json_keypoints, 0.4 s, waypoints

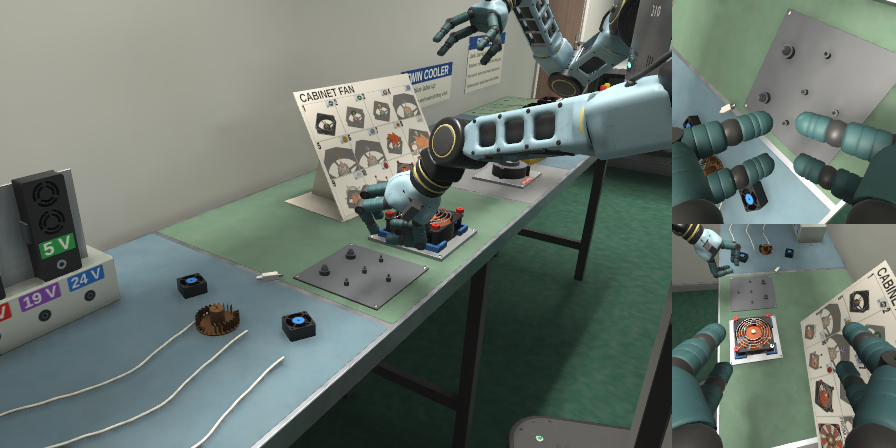R 422 -182 357, 50 63 -59, 82 -56 9, 92, tips 19 -54 131, 19 54 132, -19 54 132, -19 -54 132. L 531 234 101, 53 -31 -79, -84 -13 -52, 14, tips 19 15 108, 19 -15 109, -19 -15 109, -19 15 109. Base. Camera 428 1044 462, 19 -90 -39, -98 -21 0
{"right": {"points": [362.7, -257.6, 428.4, 376.5, -150.2, 352.2, 468.3, -213.1, 362.0], "thumb": [18.6, -53.6, 131.4], "index": [18.6, 54.3, 131.5], "middle": [-18.6, 54.3, 131.5], "ring": [-18.6, -54.3, 131.6]}, "left": {"points": [467.1, 271.4, 195.2, 516.7, 231.7, 92.0, 545.2, 236.0, 109.5], "thumb": [18.6, 14.8, 108.5], "index": [18.6, -15.1, 109.1], "middle": [-18.6, -14.8, 108.6], "ring": [-18.6, 15.1, 108.9]}, "base": [0.0, 0.0, 0.000]}

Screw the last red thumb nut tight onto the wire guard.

{"right": {"points": [335.7, -347.3, 350.8, 365.3, -251.3, 275.7, 425.3, -292.6, 282.1], "thumb": [18.6, -29.0, 113.4], "index": [18.6, 35.2, 118.1], "middle": [-18.6, 35.2, 118.1], "ring": [-18.6, -35.1, 118.1]}, "left": {"points": [467.4, 271.4, 195.6, 516.6, 232.0, 92.1, 545.5, 236.3, 109.7], "thumb": [18.6, 14.7, 108.6], "index": [18.6, -15.1, 108.9], "middle": [-18.6, -14.0, 107.8], "ring": [-18.6, 14.3, 108.0]}, "base": [0.0, -0.4, 0.000]}
